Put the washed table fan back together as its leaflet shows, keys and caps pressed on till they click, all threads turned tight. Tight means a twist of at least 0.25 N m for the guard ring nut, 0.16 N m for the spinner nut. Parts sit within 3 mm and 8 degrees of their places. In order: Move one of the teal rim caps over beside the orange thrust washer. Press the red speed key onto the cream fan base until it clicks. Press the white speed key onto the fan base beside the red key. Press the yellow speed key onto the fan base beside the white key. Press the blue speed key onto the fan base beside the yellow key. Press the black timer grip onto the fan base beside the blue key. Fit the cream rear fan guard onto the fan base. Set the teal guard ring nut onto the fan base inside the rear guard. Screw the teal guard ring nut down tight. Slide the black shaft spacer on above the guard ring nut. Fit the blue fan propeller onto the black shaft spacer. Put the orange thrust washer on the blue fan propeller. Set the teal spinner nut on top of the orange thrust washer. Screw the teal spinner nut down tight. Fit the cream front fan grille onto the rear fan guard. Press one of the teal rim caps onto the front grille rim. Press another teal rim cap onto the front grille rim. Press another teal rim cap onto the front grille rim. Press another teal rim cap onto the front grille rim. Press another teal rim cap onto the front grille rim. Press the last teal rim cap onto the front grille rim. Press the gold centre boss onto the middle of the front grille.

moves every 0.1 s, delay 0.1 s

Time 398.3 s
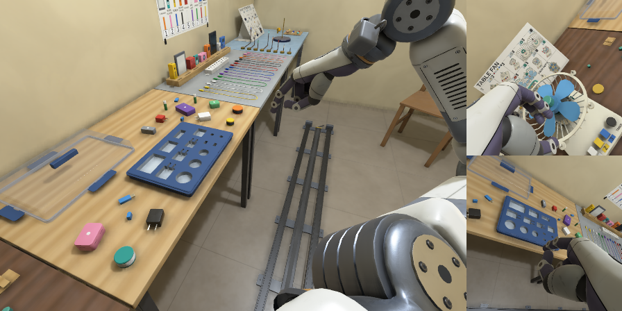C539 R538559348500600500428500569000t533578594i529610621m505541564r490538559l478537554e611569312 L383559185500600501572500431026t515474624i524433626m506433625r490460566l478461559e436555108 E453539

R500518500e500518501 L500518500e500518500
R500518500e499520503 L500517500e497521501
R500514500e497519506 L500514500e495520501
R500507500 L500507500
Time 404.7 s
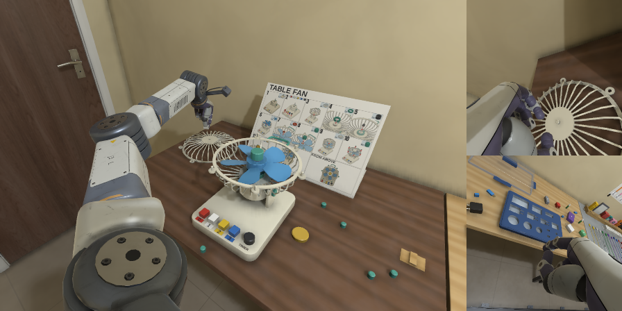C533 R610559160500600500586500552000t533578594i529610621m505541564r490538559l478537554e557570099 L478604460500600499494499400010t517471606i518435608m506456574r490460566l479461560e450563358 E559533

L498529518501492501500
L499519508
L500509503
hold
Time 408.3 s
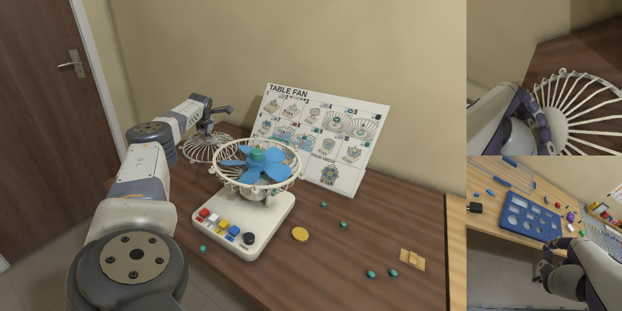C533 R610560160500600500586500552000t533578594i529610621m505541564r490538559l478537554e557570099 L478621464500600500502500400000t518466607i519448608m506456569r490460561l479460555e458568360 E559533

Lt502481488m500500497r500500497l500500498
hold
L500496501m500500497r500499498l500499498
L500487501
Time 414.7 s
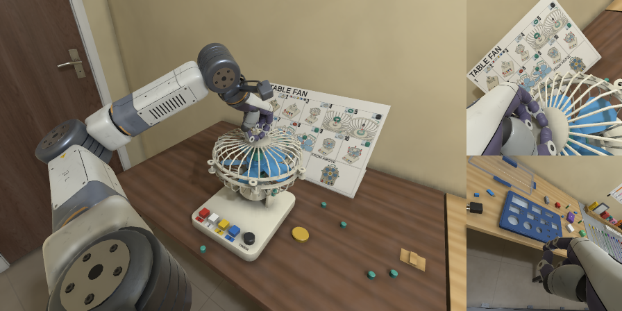C533 R610559160500600500586500552000t533578594i529610621m505541564r490538559l478537554e557570099 L519574379503600501426503433000t518465607i519448609m506455563r490457556l478458551e426561345 E559533

hold
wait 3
L499500499
hold
hold
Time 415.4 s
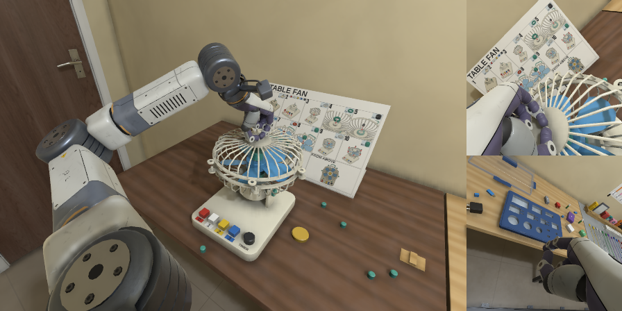C533 R610559160500600500586500552000t533578594i529610621m505541564r490538559l478537554e557570099 L519574379503600501426503433000t518465607i519448609m506455563r490457556l478458551e426561345 E559533

hold
L500499500500498500500
L500499500500496500500
L500499499500495500500
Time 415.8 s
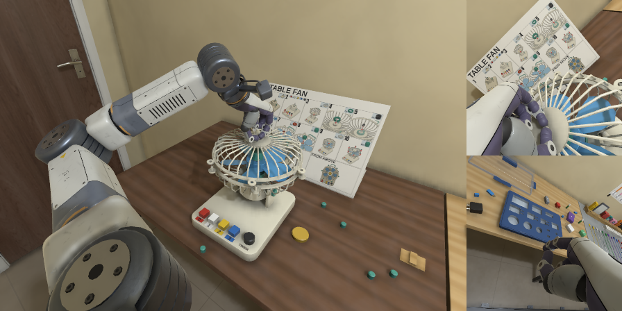C533 R610559160500600500586500552000t533578594i529610621m505541564r490538559l478537554e557570099 L519574379503600501427503432000t518465607i519448609m506455563r490457556l478458551e426561345 E559533

L500500499500495500500
hold
hold
hold
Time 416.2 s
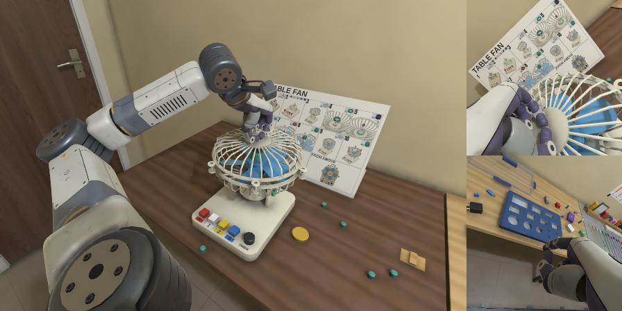C533 R610559160500600500586500552000t533578594i529610621m505541564r490538559l478537554e557570099 L519574379503600501431503428000t518465607i519448609m506455563r490457556l478458551e426561345 E559533

L501502500500499501500
L501505501
L501507500
L500507500
Re500501500 Le500504500
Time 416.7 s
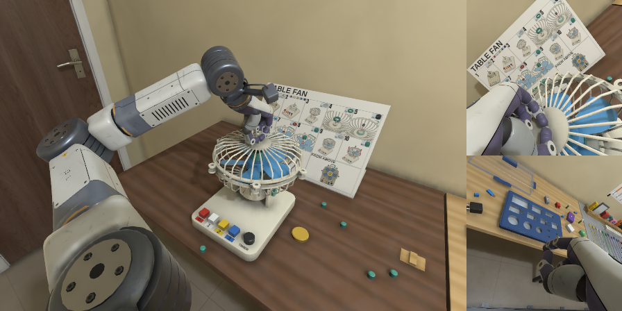C533 R610559160500600500586500552000t533578594i529610621m505541564r490538559l478537554e557570099 L519576379502600501431502427000t518465607i519448609m506455563r490457556l478458551e427561346 E559533

L499502500
hold
Lt500482490i505520482
hold
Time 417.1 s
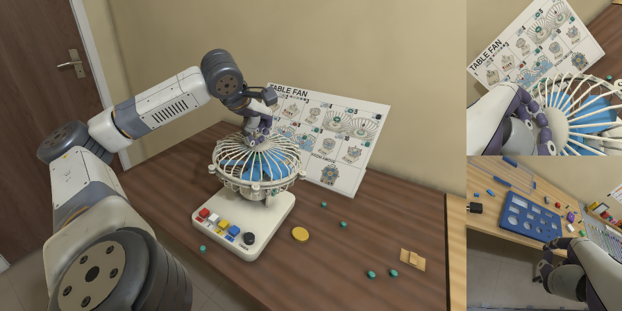C533 R610559160500600500586500552000t533578594i529610621m505541564r490538559l478537554e557570099 L519577379502600501431503427000t518465607i519448609m506455563r490457556l478458551e426562345 E559533

L500502500
L500505500
L500506500
L500504500
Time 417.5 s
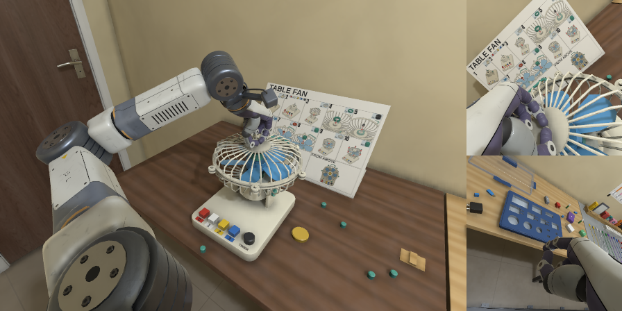C533 R610559160500600500586500552000t533578594i529610621m505541564r490538559l478537554e557570099 L519578379502600501431502427000t518465607i519448609m506455563r490457556l478458551e426562345 E559533

hold
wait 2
Lt500485492i504517486
Lt500494497i502507495
Lt500501500i500499500
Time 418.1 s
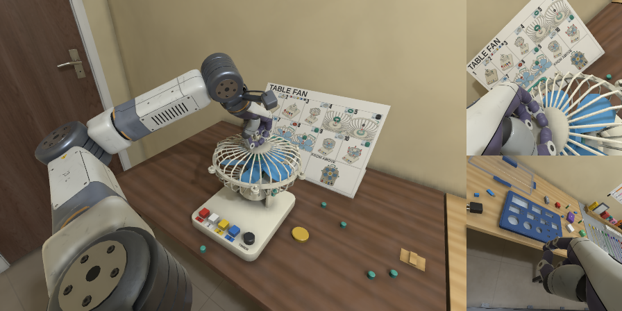C533 R610559160500600500586500552000t533578594i529610621m505541564r490538559l478537554e557570099 L519579379502600501431503427000t518465607i520448609m506455563r490457556l478458551e426562345 E559533

Lt500503500i499497500
Lt500506501i498495500
Lt499510501i498486500m500501505r500501502l500501503
Lt499504500i498489499m500501506r500502506
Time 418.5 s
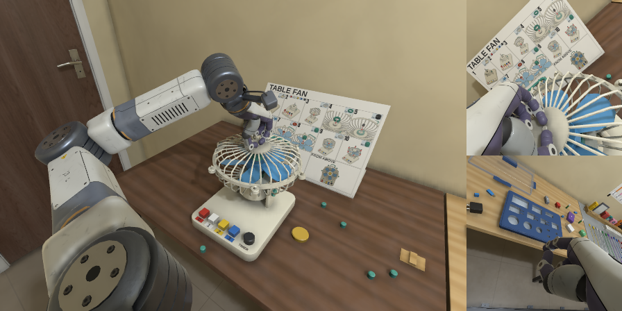C533 R610559160500600500586500552000t533578594i529610621m505541564r490538559l478537554e557570099 L519579379502600501431503427008t518471607i519442608m506456564r490457556l478459552e426562345 E559533

Lt500500499i499494499m500500507r500501504l501503504
Lm500500506r500501503l501501504
Lt500498500m500500505r500502503l500500503
Lr500502503l500500504
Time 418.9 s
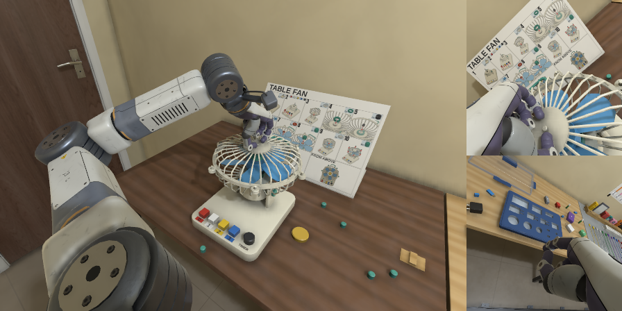C533 R610559160500600500586500552000t533578594i529610621m505541564r490538559l478537554e557570099 L519579379502600501431502427011t518471606i518435607m506456572r490459561l479461556e426562345 E559533

Lm500500502r500501503l500500502
hold
Ll501500501
Lr500499501
L500497500r500499501
L500492500r500499501
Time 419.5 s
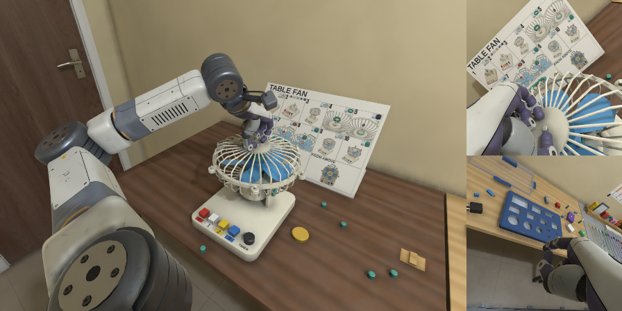C533 R610559160500600500586500552000t533578594i529610621m505541564r490538559l478537554e557570099 L519579379502600501431503427010t517471607i518435607m506457574r490460565l479461560e426562345 E559533

L500486500
L500483500
L500486500
L500492500
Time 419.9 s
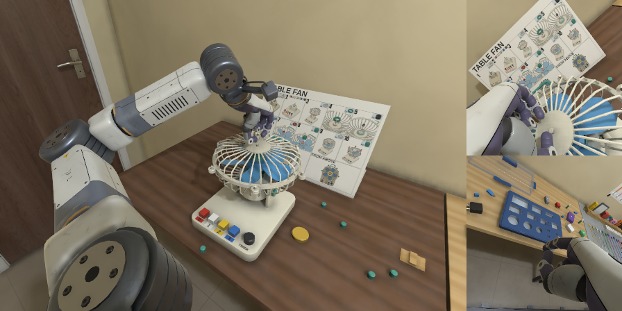C533 R610559160500600500586500552000t533578594i529610621m505541564r490538559l478537554e557570099 L519573379502600501431503427010t517471607i518435607m506457574r490460566l479461560e428562346 E559533

hold
hold
hold
R500499500e497497499 L500499500
R500494500e497492499 L500495500e501494501
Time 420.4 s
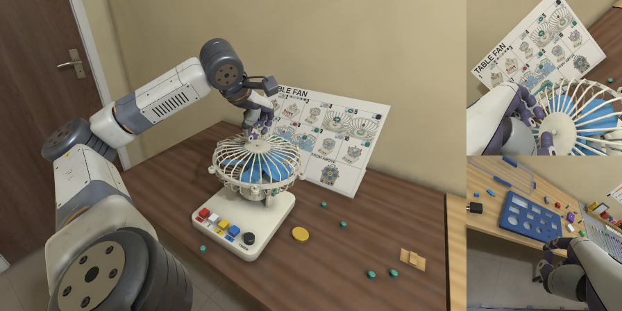C533 R610560160500600500586500552000t533578594i529610621m505541564r490538559l478537554e557570099 L519573379502600501431503427010t517471607i518435607m506457574r490460566l479461560e428561347 E559533

R500487500e498486499 L500488500e501488501
R500480500e501481500 L500480500e502482501
R500473500e504477501 L500473500e503477502
R500471500e504474501 L500470500e502474502
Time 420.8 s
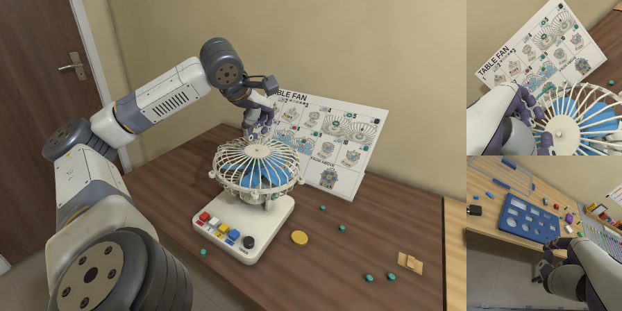C533 R610559160500600500586500552000t533578594i529610621m505541564r490538559l478537554e557569099 L519572379502600501431502427010t517471607i518435607m506457574r490460566l479461560e428561347 E559533

R500473500e502474500 L500472500e501474501
R500478500e500477500 L500478500e500477500
R500480500e500480500 L500481500e500480500
R500478500e501479500 L500479500e501479501
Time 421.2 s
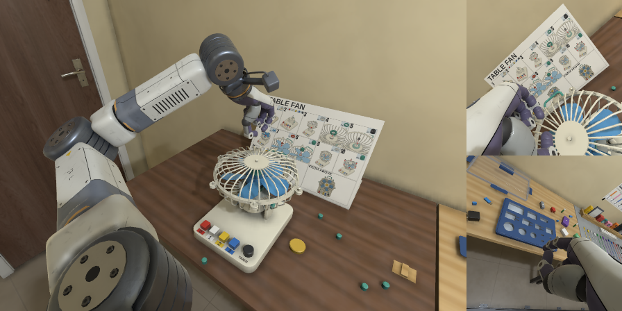C533 R610558160500600500586500552000t533578594i529610621m505541564r490538559l478537554e558569099 L519571379502600501431502427010t517471607i518435607m506457574r490460566l479461560e429562347 E559533

R500481500e499480500 L500480500e500480500
R500480500e500480500 L500479500e500479500
R500479500e500479500 L500479500e500479500
R500479500e499479500 L500480500e500478500
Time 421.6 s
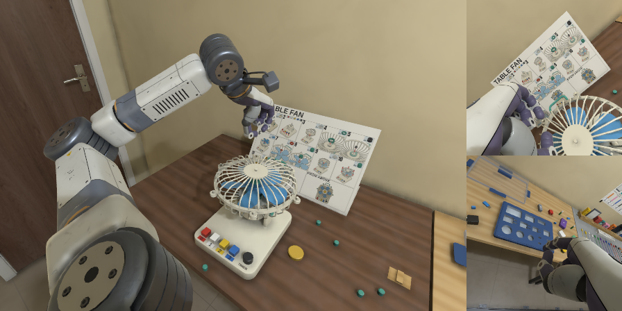C533 R610558160500600500586500552000t533578594i529610621m505541564r490538559l478537554e558570099 L519571379502600501431502427010t517471607i518435607m506457574r490460566l479461560e429562347 E559533

R500478500e499478500 L500479500e500477500
R500476500e499476500 L500476500e500475500
R500476500e498475499 L500476500e499474500
R500482500e495478499 L500481500e498477499
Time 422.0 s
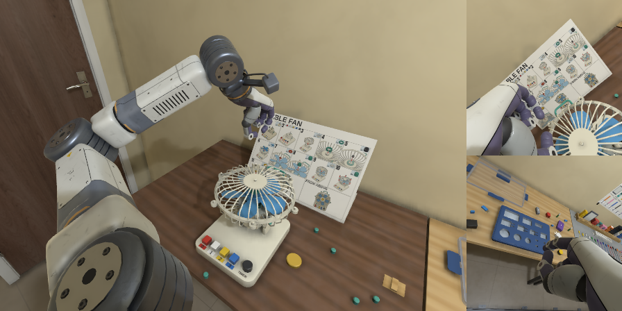C533 R610558160500600500586500552000t533578594i529610621m505541564r490538559l478537554e558570099 L519571379502600501431503427010t517471607i518435607m506457574r490460566l479461560e429563347 E559533

R500489500e495486499 L500489500e498484499
hold
hold
hold
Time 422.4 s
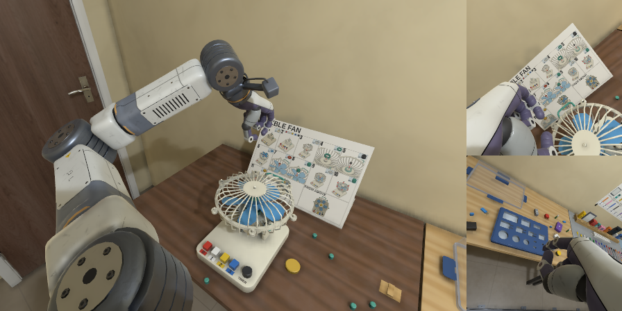C533 R610560160500600500586500552000t533578594i529610621m505541564r490538559l478537554e557570099 L519573379502600501431502427010t517471607i518435607m506457574r490460566l479461560e428562347 E559533

hold
hold
hold
B500500508
B500500524
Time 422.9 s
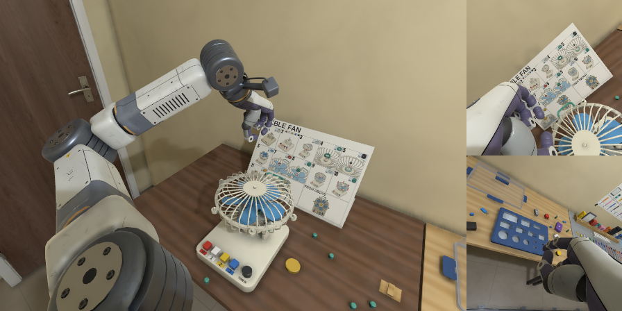C533 R610560160500600500586500552000t533578594i529610621m505541564r490538559l478537554e557570099 L519573379502600501431503427010t517471607i518435607m506457574r490460566l479461560e428562347 E559533

B500500542
B500500557
B500500567
B500500572
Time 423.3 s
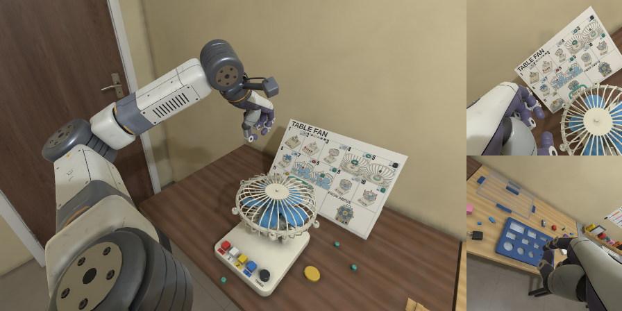C533 R610560160500600500586500552000t533578594i529610621m505541564r490538559l478537554e557570099 L519573379502600501431503427010t517471607i518435607m506457574r490460566l479461560e428562347 E559533

B500500571
B500500565
B500500556
B500500542
